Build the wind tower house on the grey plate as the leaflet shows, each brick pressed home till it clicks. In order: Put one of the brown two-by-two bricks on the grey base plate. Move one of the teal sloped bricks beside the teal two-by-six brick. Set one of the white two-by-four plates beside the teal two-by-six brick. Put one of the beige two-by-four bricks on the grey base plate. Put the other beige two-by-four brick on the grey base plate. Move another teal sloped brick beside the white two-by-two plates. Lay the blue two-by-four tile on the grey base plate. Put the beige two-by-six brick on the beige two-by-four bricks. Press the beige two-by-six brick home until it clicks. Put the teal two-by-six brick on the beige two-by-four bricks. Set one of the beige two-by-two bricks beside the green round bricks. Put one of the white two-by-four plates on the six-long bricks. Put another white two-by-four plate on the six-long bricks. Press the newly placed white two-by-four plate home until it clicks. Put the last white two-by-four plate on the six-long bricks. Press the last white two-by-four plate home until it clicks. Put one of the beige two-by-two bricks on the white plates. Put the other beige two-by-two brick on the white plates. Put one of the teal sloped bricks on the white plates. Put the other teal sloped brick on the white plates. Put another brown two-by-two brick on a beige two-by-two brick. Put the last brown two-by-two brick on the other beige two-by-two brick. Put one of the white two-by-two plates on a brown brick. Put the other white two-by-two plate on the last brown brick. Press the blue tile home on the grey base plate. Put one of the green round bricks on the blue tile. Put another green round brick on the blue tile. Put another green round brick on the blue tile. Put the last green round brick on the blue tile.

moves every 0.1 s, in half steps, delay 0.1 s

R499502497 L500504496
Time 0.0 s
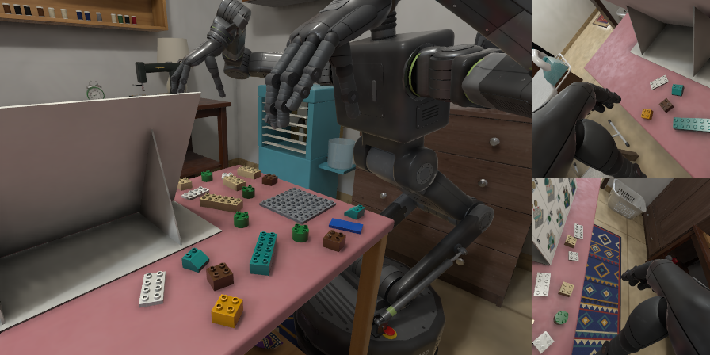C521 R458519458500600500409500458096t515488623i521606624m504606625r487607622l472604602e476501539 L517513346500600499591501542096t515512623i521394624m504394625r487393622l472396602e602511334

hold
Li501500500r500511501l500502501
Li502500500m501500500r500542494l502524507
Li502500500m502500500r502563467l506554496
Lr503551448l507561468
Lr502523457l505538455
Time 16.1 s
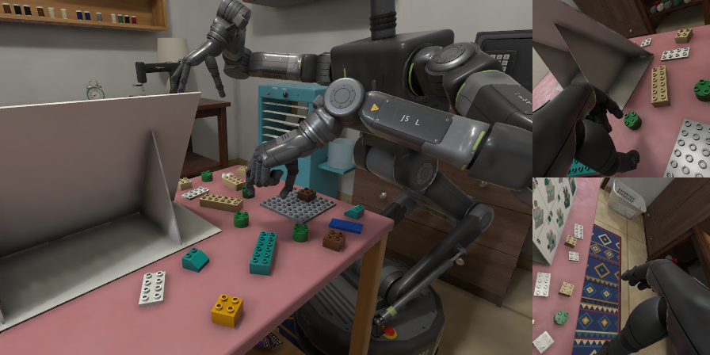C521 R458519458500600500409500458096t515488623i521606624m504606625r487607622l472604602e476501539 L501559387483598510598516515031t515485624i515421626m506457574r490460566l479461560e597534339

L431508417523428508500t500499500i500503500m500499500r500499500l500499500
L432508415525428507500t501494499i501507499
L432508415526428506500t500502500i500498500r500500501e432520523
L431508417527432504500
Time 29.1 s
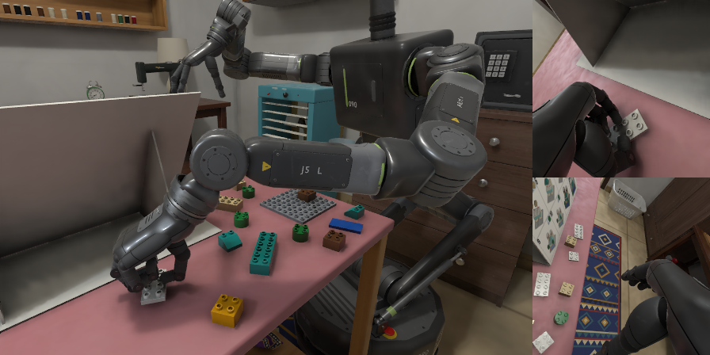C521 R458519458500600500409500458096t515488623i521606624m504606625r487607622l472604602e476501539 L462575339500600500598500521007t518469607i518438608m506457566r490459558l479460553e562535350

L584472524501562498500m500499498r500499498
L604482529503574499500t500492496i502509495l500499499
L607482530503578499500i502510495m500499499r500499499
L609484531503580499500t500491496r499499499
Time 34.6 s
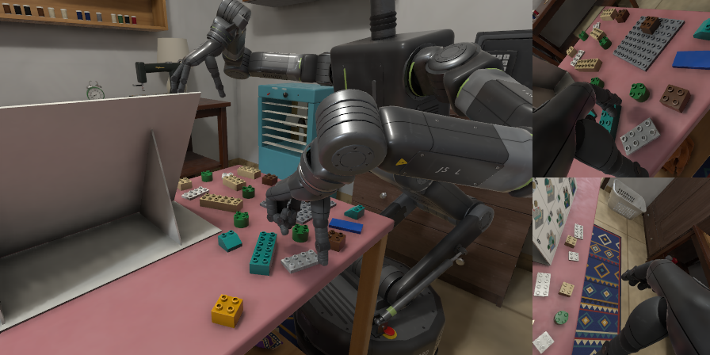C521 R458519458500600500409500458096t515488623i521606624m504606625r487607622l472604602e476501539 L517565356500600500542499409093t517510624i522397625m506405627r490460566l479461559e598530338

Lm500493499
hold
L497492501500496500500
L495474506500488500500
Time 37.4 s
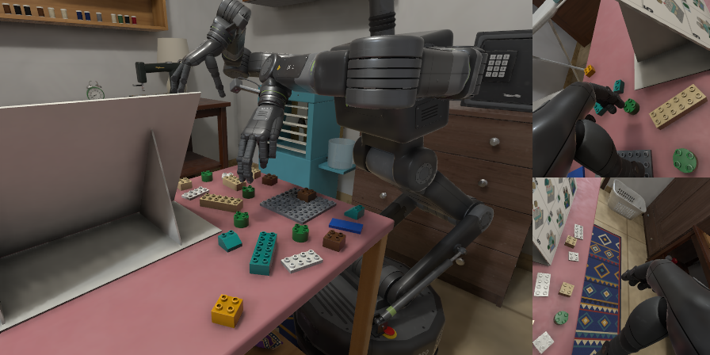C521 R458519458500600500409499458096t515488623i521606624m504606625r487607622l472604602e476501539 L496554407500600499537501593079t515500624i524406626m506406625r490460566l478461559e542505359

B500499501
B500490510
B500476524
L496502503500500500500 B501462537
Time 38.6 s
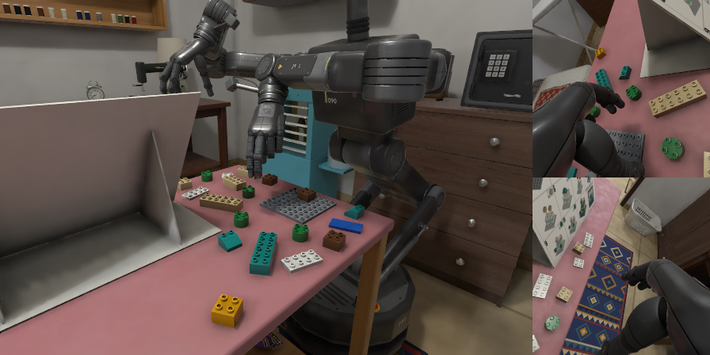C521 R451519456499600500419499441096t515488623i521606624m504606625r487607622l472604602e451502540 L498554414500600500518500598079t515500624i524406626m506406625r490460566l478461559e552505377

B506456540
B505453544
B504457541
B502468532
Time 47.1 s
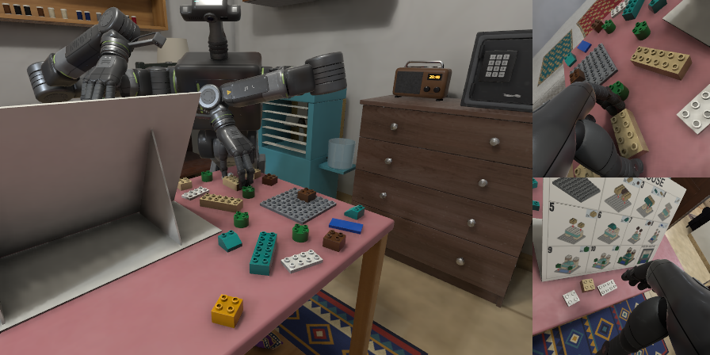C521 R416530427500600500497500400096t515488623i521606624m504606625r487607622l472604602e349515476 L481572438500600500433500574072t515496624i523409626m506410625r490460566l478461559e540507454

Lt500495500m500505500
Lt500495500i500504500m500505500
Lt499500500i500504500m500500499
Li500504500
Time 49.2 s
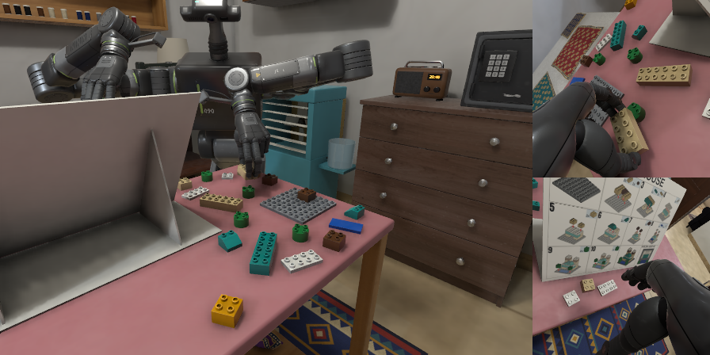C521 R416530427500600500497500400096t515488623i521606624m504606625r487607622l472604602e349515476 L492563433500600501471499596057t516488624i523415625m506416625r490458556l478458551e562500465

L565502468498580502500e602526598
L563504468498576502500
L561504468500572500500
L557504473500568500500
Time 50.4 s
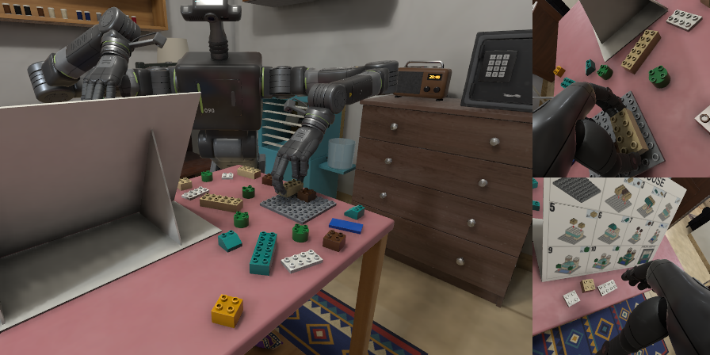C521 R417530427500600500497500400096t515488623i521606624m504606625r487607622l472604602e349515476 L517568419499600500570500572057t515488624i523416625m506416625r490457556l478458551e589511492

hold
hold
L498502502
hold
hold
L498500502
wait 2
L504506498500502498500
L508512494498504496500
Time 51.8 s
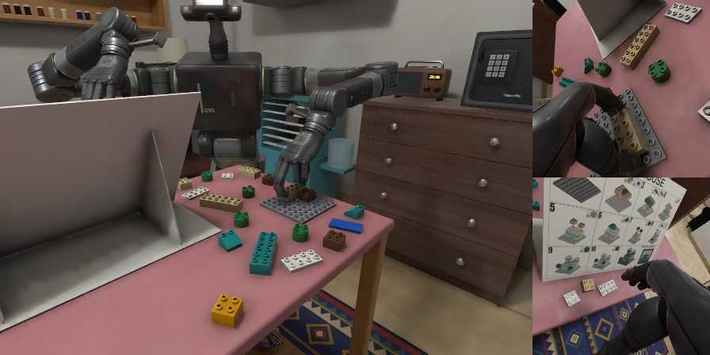C521 R417530427500600500497500400096t515488623i521606624m504606625r487607622l472604602e349515476 L518570418501600499571500570057t515488624i523416625m506416625r490457556l478458551e588512491

hold
L500516502
L500524502
L500532502e498498496
L500538502t502461490i500517498e496502492
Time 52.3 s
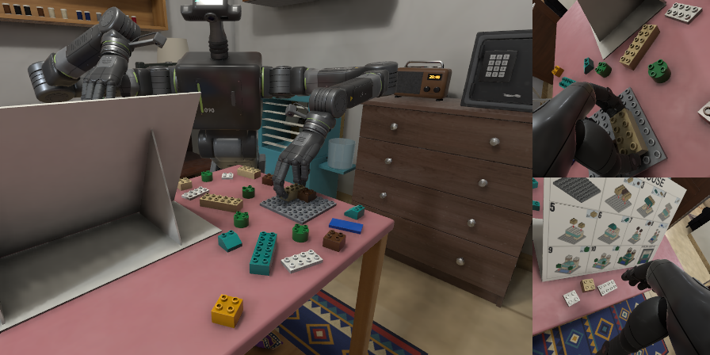C521 R417529427500600500497500400096t515488623i521606624m504606625r487607622l472604602e349515476 L518570418501600498571501570057t515489624i523417625m506417625r490457556l478458551e588512491

L502536502t503461490i499517498m500518496
hold
hold
hold
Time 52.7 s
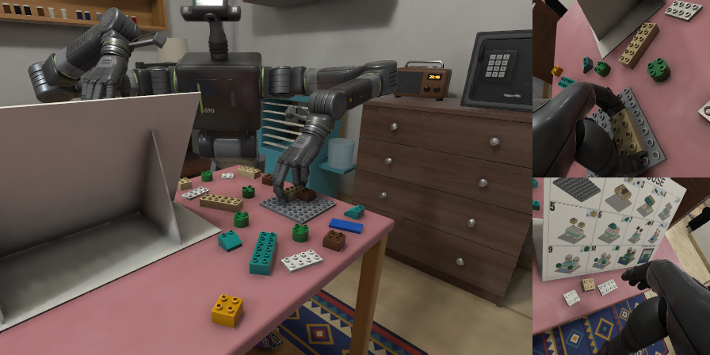C521 R416530427500600500497500400096t515488623i521606624m504606625r487607622l472604602e349515476 L518572418501600498571501570057t515490624i523418625m506418624r490457556l478458551e588512491

L502514506
L502502504t502469495i500512499m500513498
L502500504t501490500i500505500m500505500
Lt500501500i500499500m500501500
Lt499501500m500499500
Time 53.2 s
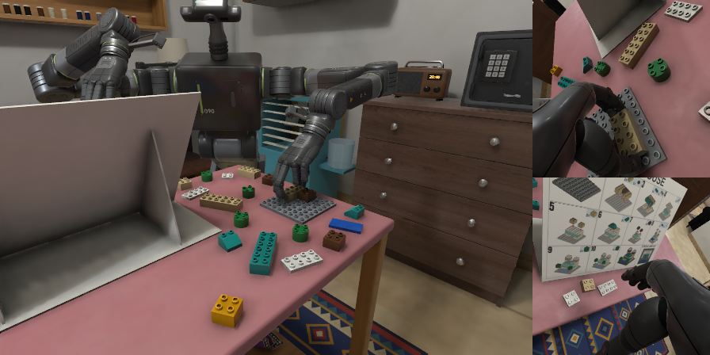C521 R416530427500600500497500400096t515488623i521606624m504606625r487607622l472604602e349515476 L518571418501600499571500570058t515490624i523417625m506418624r490457556l478458551e588512491

Lt500501500i500498500m500498500
Lt500501500i500498500m500498500
Lt500506499i500494500m500495500r500501501l500501501
Lt500508499i500491500m500491500r500500503l500502504
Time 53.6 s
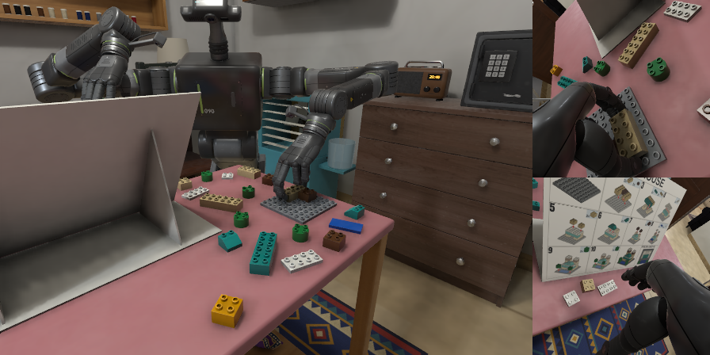C521 R417529427500600500497500400096t515488623i521606624m504606625r487607622l472604602e349515476 L518571418501600499571500570063t515493624i523415625m506416624r490457556l478458551e588512491

Lt500505500i500494500m500493500r500502506l500501503
Lt500501501m500497501r500501503l501502503
L498498502r500503504l501501504
L498486502i501501500r500502504l501501504
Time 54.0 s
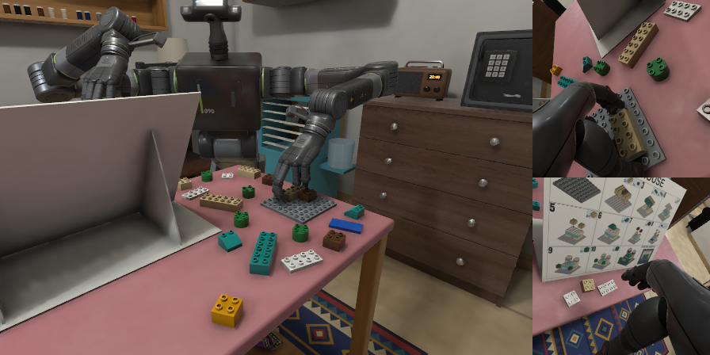C521 R417529427500600500497500400096t515488623i521606624m504606625r487607622l472604602e349515476 L518571418501600499571500570077t514500624i523407625m506407625r490459561l478460555e588512491

L498472502500502500500l500499503
L494462508500508500500l500500502
L488460518500516500500t500501500i500498501m500498500r500499501
L473470541500538500500r500499501
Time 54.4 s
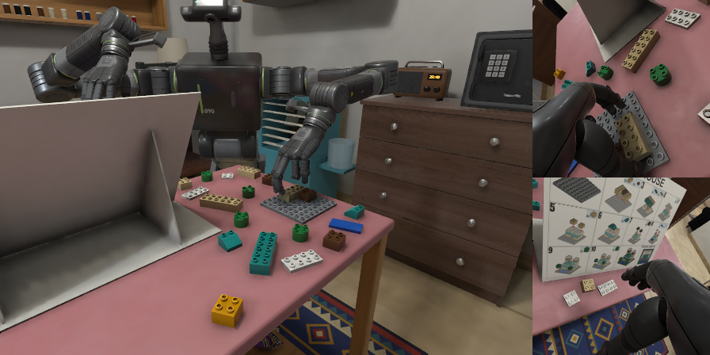C521 R417530427500600500497500400096t515488623i521606624m504606625r487607622l472604602e349515476 L518566419501600499573500569076t515499625i524408625m506408625r490461565l478461559e589511492

L457484559502558498500i500499500e498494496
L448496571502570498500r500500501e492494486
L446498573502572500500
L446500575502574500500
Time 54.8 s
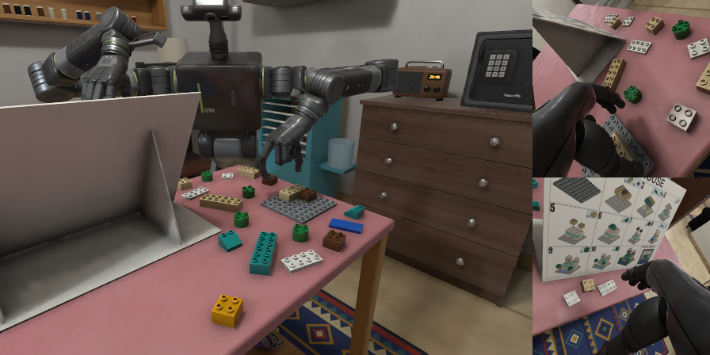C521 R417529427500600500497500400096t515488623i521606624m504606625r487607622l472604602e349515476 L511562429501600499592499540078t514500625i524407625m506406625r490460566l478461560e588510491

L446498575502574502500
L446496575502574502500
L446498575502574500500e469496455
L448500573502572500500e463492451
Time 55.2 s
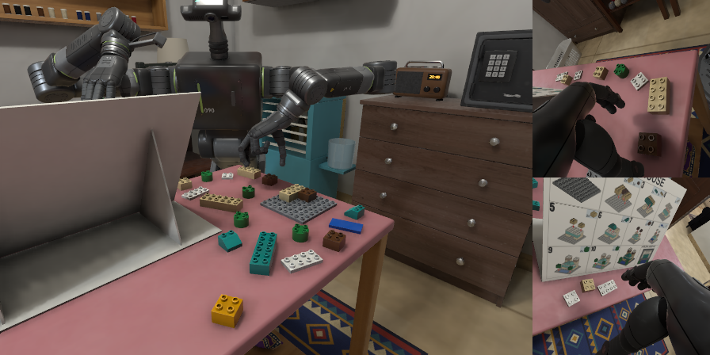C521 R417530427500600500497500400096t515488623i521606624m504606625r487607622l472604602e349515476 L500561444500600499599500489078t514500625i524407625m506406625r490460566l478461560e584511485

L452504567502566500500e459494451
L465518549500548500500
L479532531500528500500
L492528514502512500500
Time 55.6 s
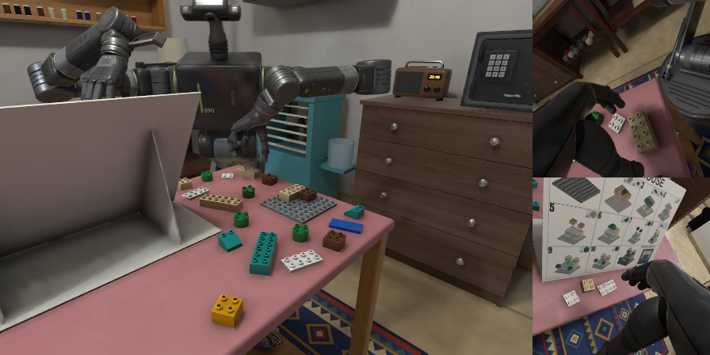C521 R416529427500600500497500400096t515488623i521606624m504606625r487607622l472604602e349515476 L490562457500600499585499447078t514500625i524407625m506406625r490460566l478461560e577510476

hold
hold
hold
L500518502498500502500
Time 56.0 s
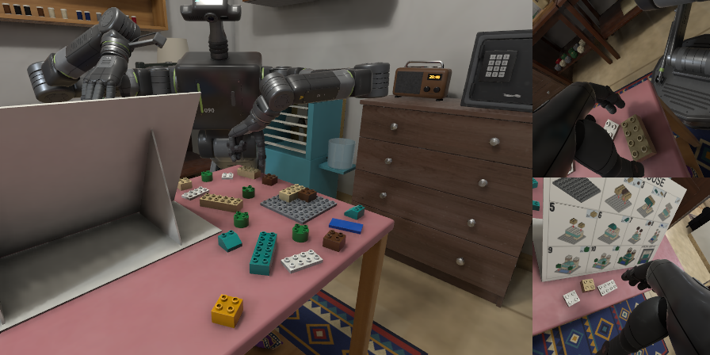C521 R417530427500600500497500400096t515488623i521606624m504606625r487607622l472604602e349515476 L489565458500600500582500442078t514500625i524407625m506406625r490460566l478461560e576512475

L500536502
L500540502
L500530502500500500500
L500518502
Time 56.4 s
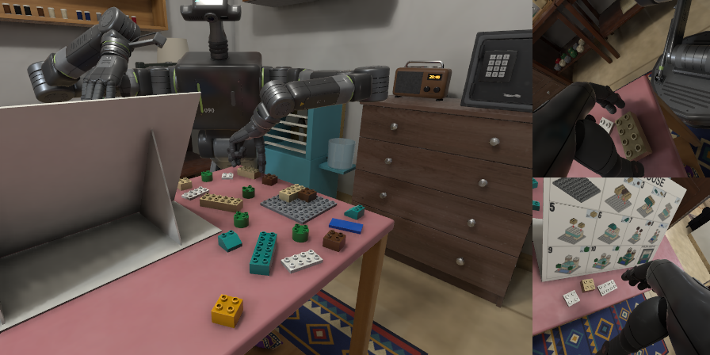C521 R417530427500600500497500400096t515488623i521606624m504606625r487607622l472604602e349515476 L489570458500600500581500442078t514500625i524407625m506406625r490460566l478461560e576515475

L500508502
hold
Lt501498500i500503500m500503500
Lt501496500i500506500m500505500
hold
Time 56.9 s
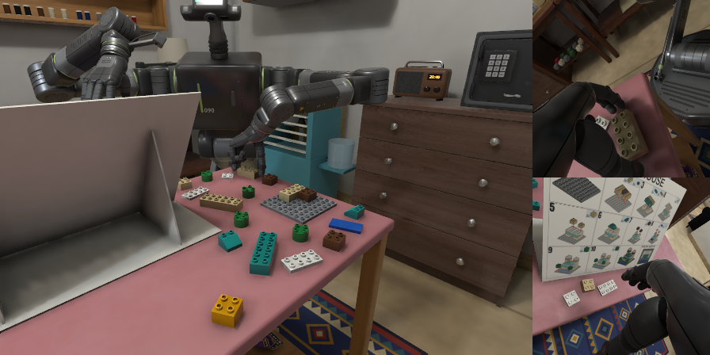C521 R416530427500600500497500400096t515488623i521606624m504606625r487607622l472604602e349515476 L489572458500600500581500442078t515500625i524407625m506406625r490460566l478461560e576516475

Lt500496500i500506500m500505500
Lt500496500i500506500m500505500
Lt500496500i500506500m500505500
Lt500496500i500505500m500505500
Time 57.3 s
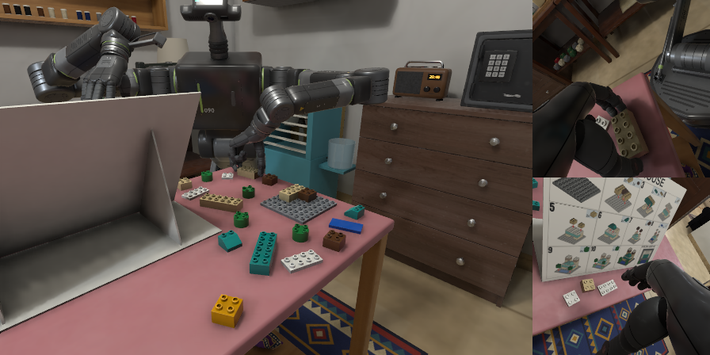C521 R416530427500600500497500400096t515488623i521606624m504606625r487607622l472604602e349515476 L489572458500600500581500442067t515495625i524414625m506412625r490460566l478461560e576516475

Lt500501500i499500500m501505500
Lm501505500
Lt500493500i499504500m500502499
Lt501476498i500511499m499508498r500499498l501499498
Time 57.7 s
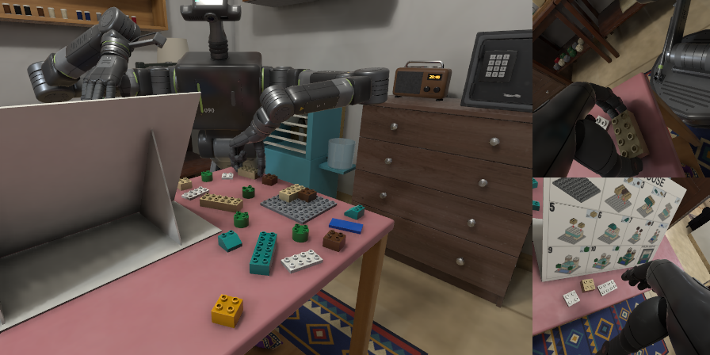C521 R416530427500600500497500400096t515488623i521606624m504606625r487607622l472604602e349515476 L489572459500600500581500442062t515495624i523417625m507418626r490460566l478461560e576516475

Lt502463494i499517498m499514496r500500497
Lt503461492i499519497m500517496r500500497l501499497
Lt503461491i498521496m500519495r500500497
Lm499520495r500500497l501500498
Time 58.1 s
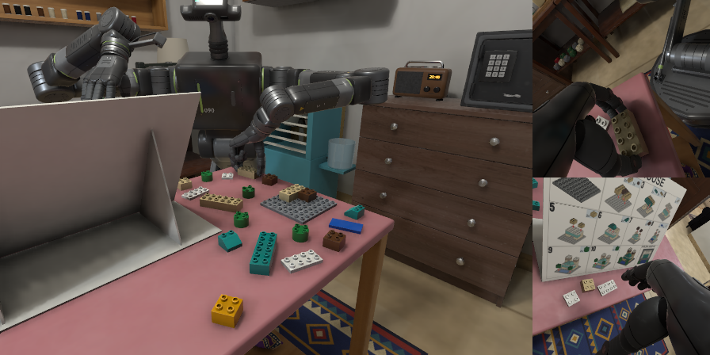C521 R416530427500600500497500400096t515488623i521606624m504606625r487607622l472604602e349515476 L489572458500600500581500442057t515491624i524419625m506418625r490460563l479460557e576516475

Lr500500497l500500498
Lr500500497l500500498
hold
L500490500m500519495r500499497l500499498
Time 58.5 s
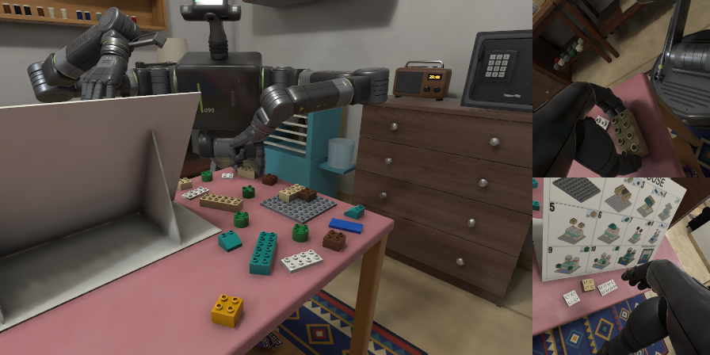C521 R416530427500600500497500400096t515488623i521606624m504606625r487607622l472604602e349515476 L489572458500600500581500442057t515491624i523419625m505419625r490460560l479460554e576516475

L504470496500496500500
L518454480500482500500e512470516
L537450453500462500500r500499498l500499498
L554458431500446500500
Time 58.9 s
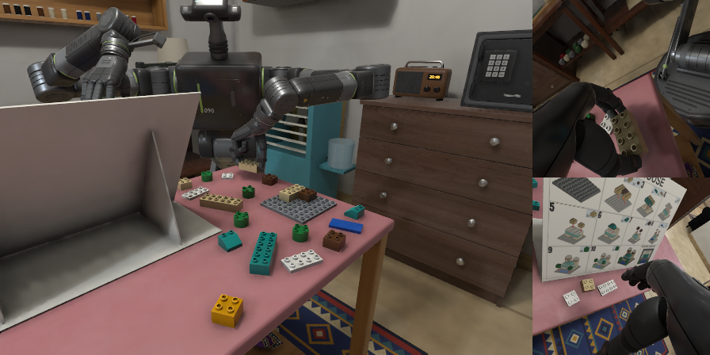C521 R416530427500600500497500400096t515488623i521606624m504606625r487607622l472604602e349515476 L492566455500600500586500449057t515491624i523419625m506418625r490459557l478459553e577513476

L566474416500436500500
L572488410500430500500r499498499
L574494408500428500500
L572494410498428500500e517490528
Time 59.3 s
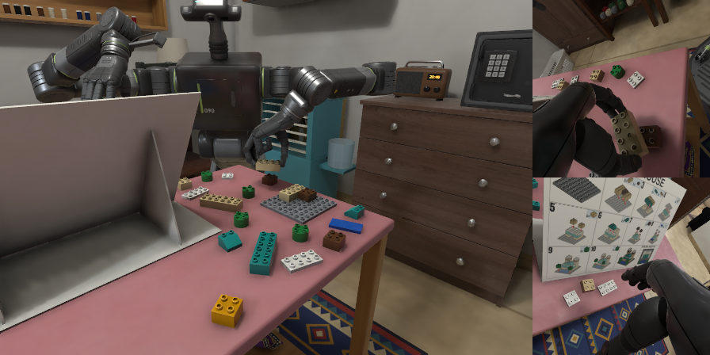C521 R417530427500600500497500400096t515488623i521606624m504606625r487607622l472604602e349515476 L503561440500600500599500486057t515491624i523419625m506419625r490458556l478458551e584512485

L570494410498430498500
L570494408498428498500
L570496410500428498500
L564504418498434500500
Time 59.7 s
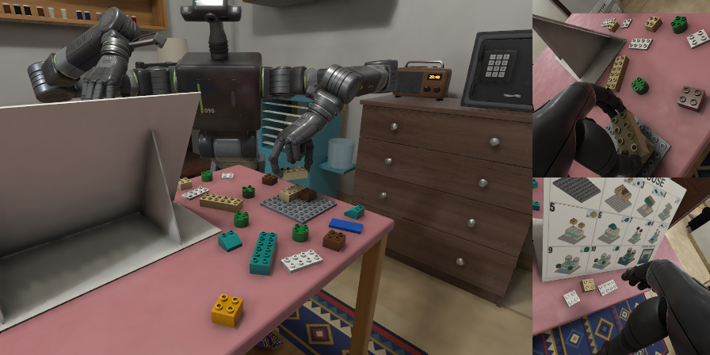C521 R417530427500600500497500400096t515488623i521606624m504606625r487607622l472604602e349515476 L520559419500600500591500542057t515491624i523419625m506419625r490457555l478458551e587510490

L552522431498446500500e496494494
L537540453498462498500
L519548474498480498500
L506540492498492498500
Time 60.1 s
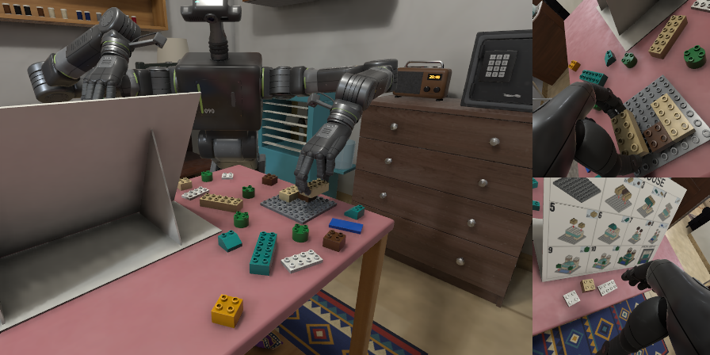C521 R417530427500600500497500400096t515488623i521606624m504606625r487607622l472604602e349515476 L530564406500600500572500570057t515491624i523419625m506419625r490457555l478458551e587510489

L500522500
L498506502
hold
hold
L494508504502500502500
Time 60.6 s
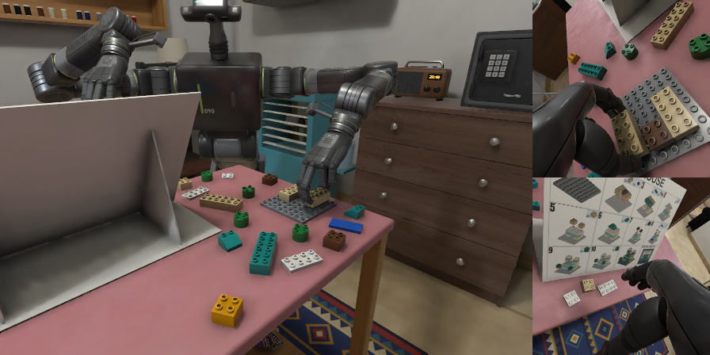C521 R417530427500600500497500400096t515488623i521606624m504606625r487607622l472604602e349515476 L530568406500600499570500571057t515491624i523419625m506419625r490457555l478458551e587511489

L492514508
L492516506
L496514504
hold
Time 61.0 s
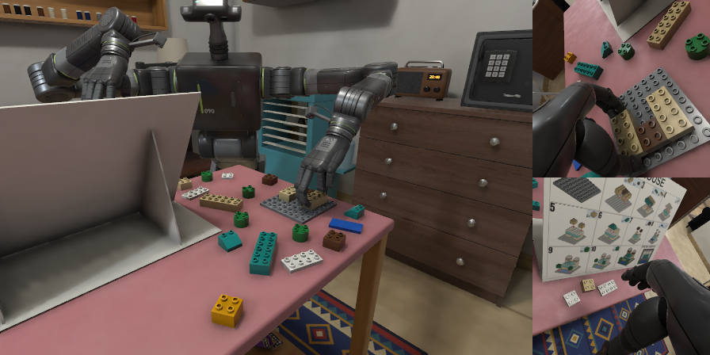C521 R417530427500600500497500400096t515488623i521606624m504606625r487607622l472604602e349515476 L529570407499600500570500571057t515491624i523419625m506419625r490457555l478458551e587512489

hold
hold
L500516502
L500526502
L500534504
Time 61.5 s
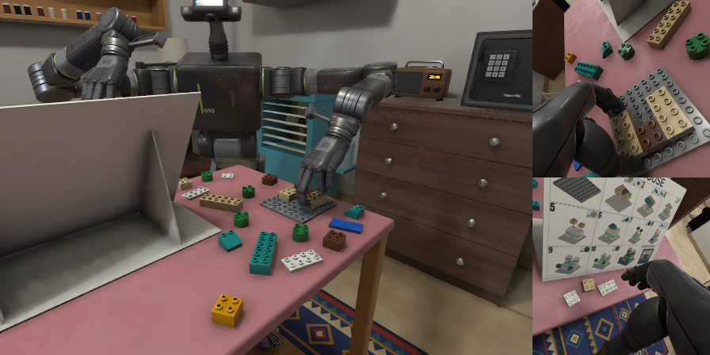C521 R417530427500600500497500400096t515488623i521606624m504606625r487607622l472604602e349515476 L529570406499600500570500571057t515492624i523420625m506419625r490457555l478458551e587512489

L500540504
hold
hold
L502532506
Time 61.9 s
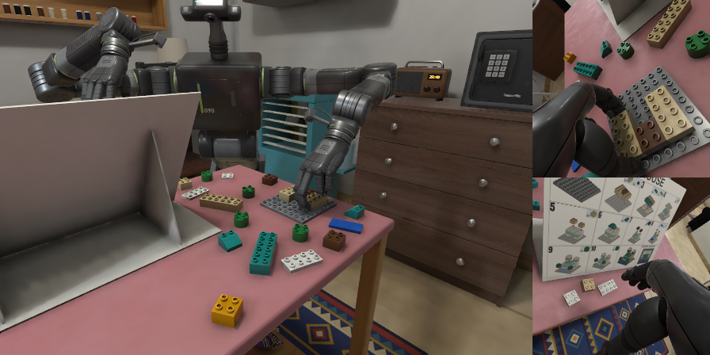C521 R416530427500600500497500400096t515488623i521606624m504606625r487607622l472604602e349515476 L529572406499600499570501571057t515493624i523421624m506421624r490457555l478458551e587513488

hold
hold
L502516506
L502504506t502468496i500513499m500512498
L502500506t500489500i500505500m500505500
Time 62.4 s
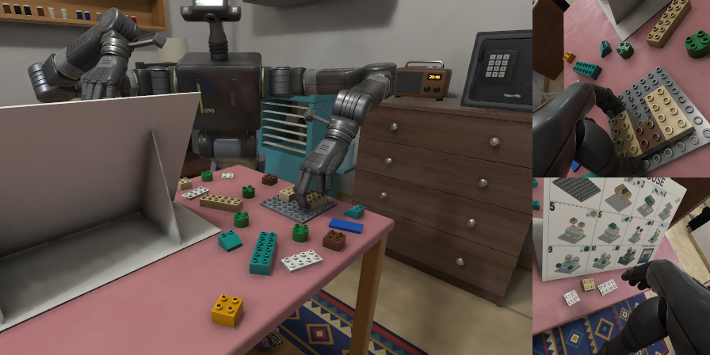C521 R416530427500600500497500400096t515488623i521606624m504606625r487607622l472604602e349515476 L529572406500600500570501571057t515493624i523421624m506421624r490457555l478458551e587513488

Lt500501500i499500500m500500499
Lt500502500i499499500m500499500
Lt500501500i500498500m500499500
L500502502t500501500i500498500m500498500
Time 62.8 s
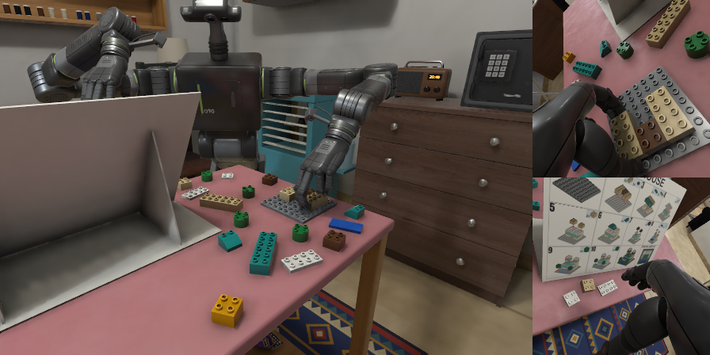C521 R417530427500600500497500400096t515488623i521606624m504606625r487607622l472604602e349515476 L529571407499600500570500571062t515496624i522419625m506419624r490457555l478458551e587513489

Lt500504500i500494500m500494500r500501501l500501501
Lt500505500i501490501m500489501r500501502l500500503
Lt500502500i501492500m500491501r500502506l500501504
Lr500501504l501502506
L498498502t500498500r500501506
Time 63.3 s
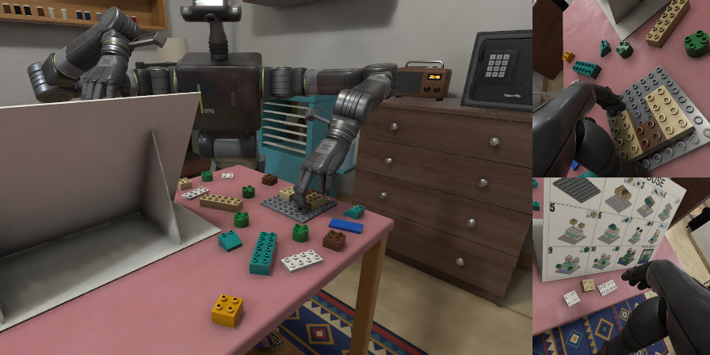C521 R417529427500600500497500400096t515488623i521606624m504606625r487607622l472604602e349515476 L529571407499600500570500571076t515500624i523410626m506409625r490458558l478459554e587513489

L498488502i500499500r500501505l501500502
L498474502r500501504l501500502e498482500
L500464502r500500502
L498462502r500500501
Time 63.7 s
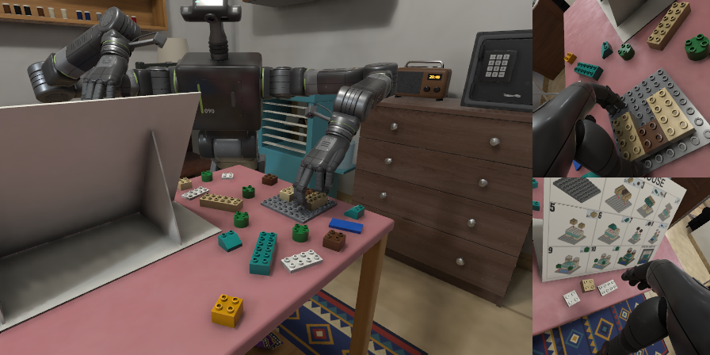C521 R417530427500600500497500400096t515488623i521606624m504606625r487607622l472604602e349515476 L529569407499600500570500571075t515499624i523408625m506408625r490460565l479460558e587512489

L498478502
L500492500
hold
hold
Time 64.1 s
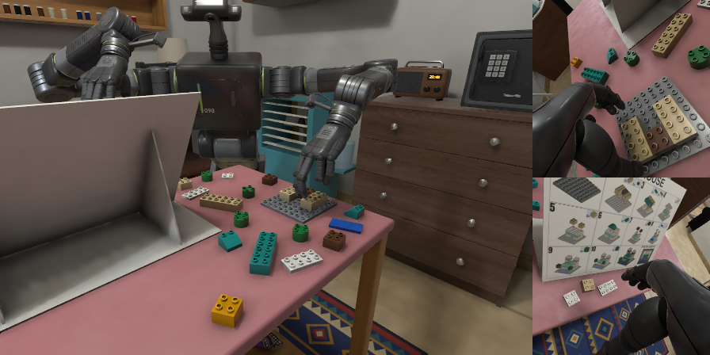C521 R417530427500600500497500400096t515488623i521606624m504606625r487607622l472604602e349515476 L529564407499600500570500571075t515499624i523408625m506408625r490460566l479461559e587510489

L498502502
Li500499500m500501500
Lt500503501i498496501m500512499
Lt500508500i495491500m499532484
Lt500511499i493489499m500544462
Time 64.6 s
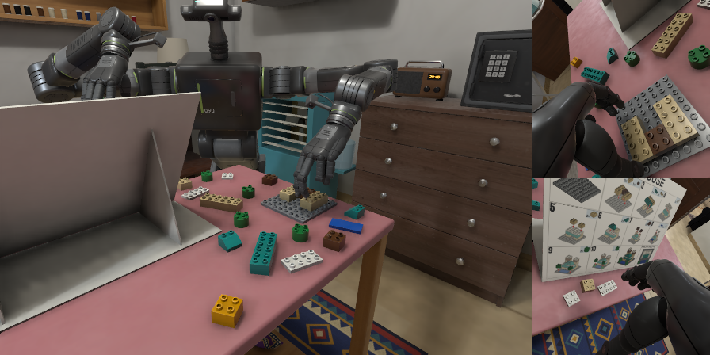C521 R417530427500600500497500400096t515488623i521606624m504606625r487607622l472604602e349515476 L529564407499600500570500571075t515501625i522405626m506416624r490460566l479461559e587510489

Lt501510498i494491498m501533457
Lm501515471
Lt500503499
Lm500501494
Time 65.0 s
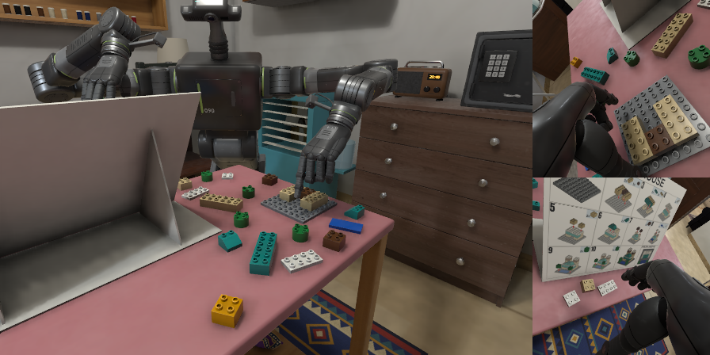C521 R417530427500600500497500400096t515488623i521606624m504606625r487607622l472604602e349515476 L529564407499600500570500571071t515511623i516394624m506456580r490460566l479461559e587510489

Lm500500495
hold
hold
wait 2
L506484498
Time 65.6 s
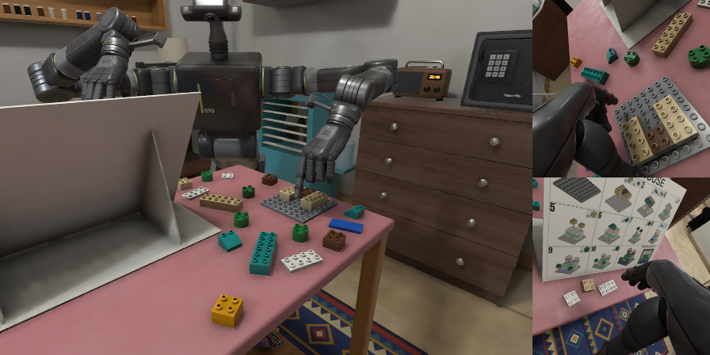C521 R417530427500600500497500400096t515488623i521606624m504606625r487607622l472604602e349515476 L529564407499600500570500571072t515512623i515394624m506456574r490460566l479461559e587510489

L518472494t500491502i500503501
L548474481t500486502i499508502
L575492470500498500500t500483501i499511501
L589506464t500488500i500512501
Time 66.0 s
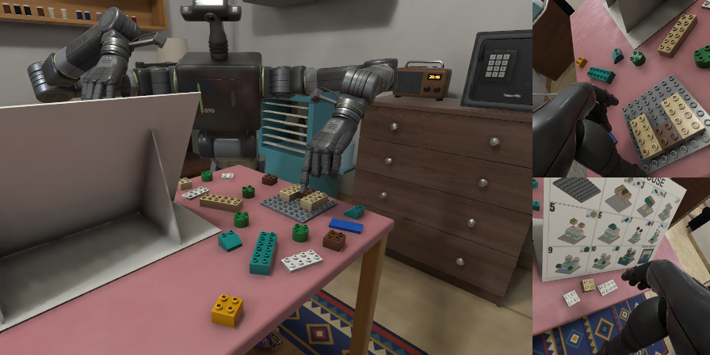C521 R417530427500600500497500400096t515488623i521606624m504606625r487607622l472604602e349515476 L534560405500600500570500571063t515505624i515397625m506456574r490460566l479461559e587510490

L585516466500498500500t500489500i500511500e496508492
L559526477t500492500i500512500e494506488
L530530487t500491500i500511500
L510522498t500495500i500510500
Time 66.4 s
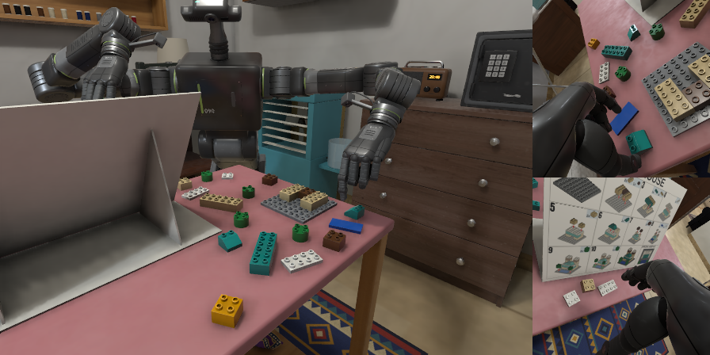C521 R417530427500600500497500400096t515488623i521606624m504606625r487607622l472604602e349515476 L550562398499600501569500572039t515489624i515413625m506456574r490460566l479461559e587512489

Lt500497500i500505500
L500502502i500503500
Lt501486498i502514498m500500498r500500498l500500499
Lt500499500i500503500m501500500r500500501l500500501
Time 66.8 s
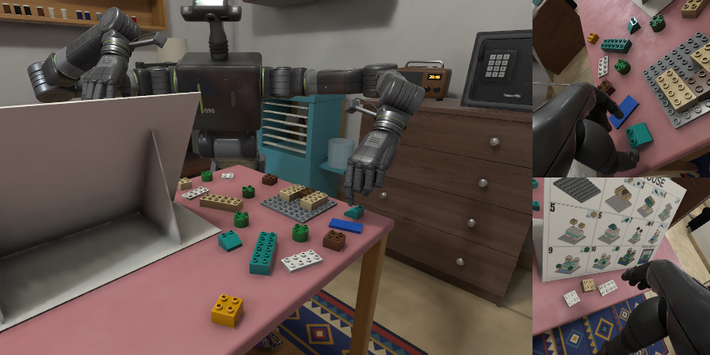C521 R417530427500600500497500400096t515488623i521606624m504606625r487607622l472604602e349515476 L552565397499600500569500572030t515484624i515422626m506456574r490460566l479461559e587513488

L496510502498498498500i500498500m500500501r500500501
L496526500m500500501r500500501
L498538500
L498538500
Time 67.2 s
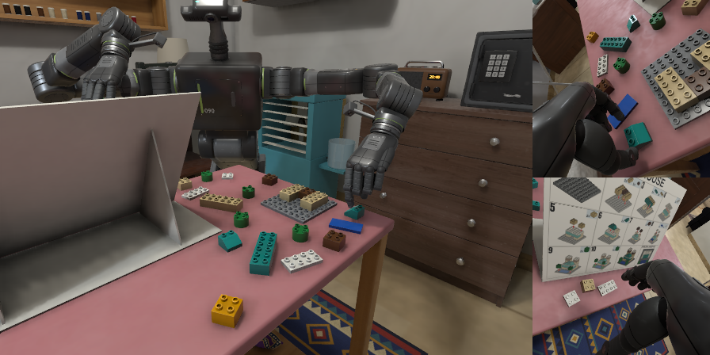C521 R417530427500600500497500400096t515488623i521606624m504606625r487607622l472604602e349515476 L551567397500600500569500573027t515482624i515424625m506456574r490460566l479461560e587513488

L498526502
L498512502
hold
hold
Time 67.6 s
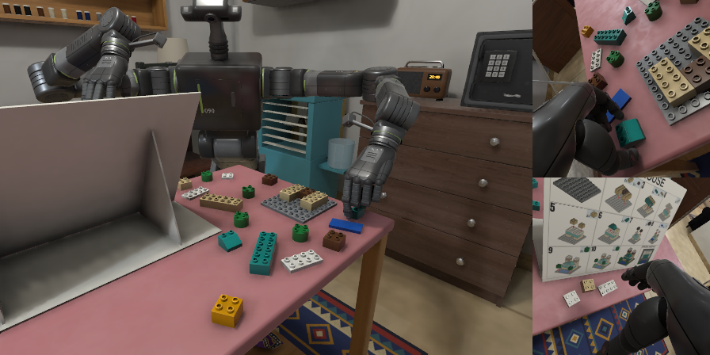C521 R417530427500600500497500400096t515488623i521606624m504606625r487607622l472604602e349515476 L551573397500600500569500573028t515483624i515423625m506456574r490460566l479461560e587516488

Lt500494500i499505500
hold
Lt500494500i500505500
Lt500495500i500505500
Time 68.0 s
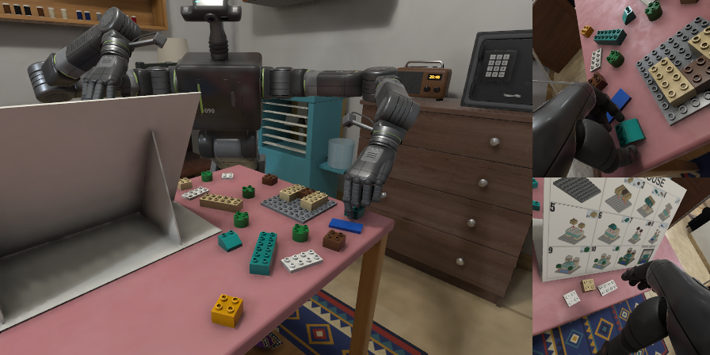C521 R417530427500600500497500400096t515488623i521606624m504606625r487607622l472604602e349515476 L551573397500600500569500573022t515479624i515427625m506457574r490460566l479461560e587516488

Lt500496500i500505500
Lt500496500i500505500
Lt500499500i500502500
Lt501492498i502509498m500500499r500500498l500500499
Lt501483495i502517495m500500497r500500497l501500497
